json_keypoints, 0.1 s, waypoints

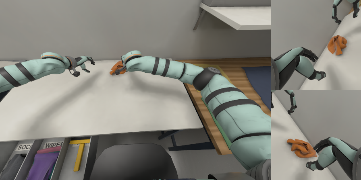R 612 33 928, 28 7 -96, 92 26 29, 44, tips 12 11 104, 18 67 106, 3 67 105. L 621 253 921, 29 -13 -95, -86 39 -32, 45, tips 13 -11 104, 17 -69 105, 4 -69 105. Base. Head -3 45. Camera 165 -3 1311, 57 -4 -82, -5 -100 1
{"right": {"points": [577.8, 25.1, 1042.5, 582.3, 24.9, 918.5, 641.0, 41.8, 937.0], "thumb": [12.2, 10.9, 104.3], "index": [18.2, 67.3, 105.7], "middle": [3.2, 67.3, 105.5]}, "left": {"points": [586.1, 269.2, 1034.4, 592.7, 266.1, 910.2, 649.3, 240.7, 931.1], "thumb": [13.0, -11.1, 104.5], "index": [17.5, -69.1, 105.4], "middle": [3.5, -69.3, 105.1]}, "base": [0.0, 0.0, 0.000], "head": [-0.052, 0.787]}

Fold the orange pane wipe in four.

{"right": {"points": [607.8, 89.0, 1017.4, 599.9, 84.4, 893.6, 658.1, 108.5, 905.6], "thumb": [12.3, 10.6, 104.3], "index": [18.2, 67.5, 105.7], "middle": [3.2, 66.5, 105.4]}, "left": {"points": [616.2, 282.4, 1021.9, 620.7, 280.2, 898.3, 671.2, 252.5, 915.2], "thumb": [12.4, -14.0, 104.5], "index": [17.5, -67.8, 105.4], "middle": [3.5, -67.1, 105.1]}, "base": [0.6, 0.2, 0.000], "head": [-0.046, 0.787]}
